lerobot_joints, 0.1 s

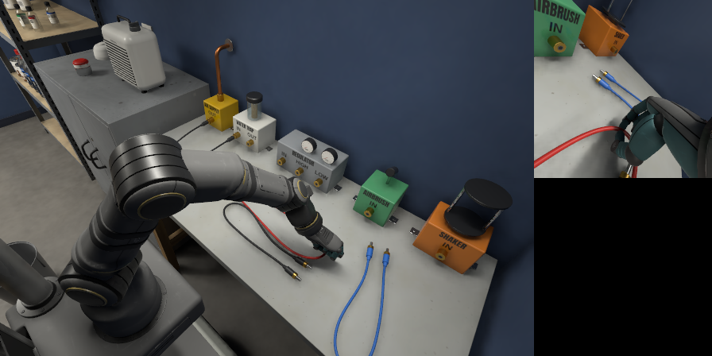R joints 55 26 36 113 105 -43 -64, 451 -246 32, 11 2 -99, 15 -99 0, 0, tips 14 30 90, 16 45 92, 5 38 54. Torso joints 465. Base. Camera 58 -369 651, 56 46 -69, 66 -75 3
{"j1.pos": 54.7, "j2.pos": 26.4, "j3.pos": 35.7, "j4.pos": 113.4, "j5.pos": 105.0, "j6.pos": -43.3, "j7.pos": -63.9, "grip.pos": 0, "thumb_x.pos": 14.4, "thumb_y.pos": 30.3, "thumb_z.pos": 90.5, "index_x.pos": 16.0, "index_y.pos": 45.5, "index_z.pos": 91.7, "middle_x.pos": 5.2, "middle_y.pos": 37.5, "middle_z.pos": 54.4, "t1.pos": 464.7, "forward.pos": 0.0, "left.pos": 0.0, "turn_left.pos": 0.0}

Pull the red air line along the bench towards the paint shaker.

{"j1.pos": 55.2, "j2.pos": 28.6, "j3.pos": 35.4, "j4.pos": 105.9, "j5.pos": 110.7, "j6.pos": -50.3, "j7.pos": -64.0, "grip.pos": 1, "thumb_x.pos": 15.2, "thumb_y.pos": 35.0, "thumb_z.pos": 88.1, "index_x.pos": 16.7, "index_y.pos": 41.1, "index_z.pos": 89.5, "middle_x.pos": 5.2, "middle_y.pos": 37.8, "middle_z.pos": 54.0, "t1.pos": 464.7, "forward.pos": 0.1, "left.pos": -0.1, "turn_left.pos": 0.0}
